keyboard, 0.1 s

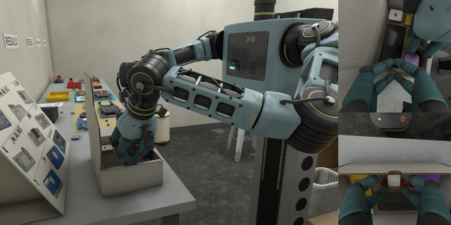R -91 298 676, 0 100 0, 39 0 -92, 31, tips 18 -26 130, 19 22 129, -19 21 129, -19 -22 129. L -95 252 569, -26 88 39, 83 0 56, 0, tips 19 5 131, 19 -8 130, -19 -7 130, -19 6 130. Base. Camera 1166, 0 26 97, 100 0 0

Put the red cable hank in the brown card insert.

R> z25 thumb 0 -1 0 index 0 2 0 ring 0 -2 0
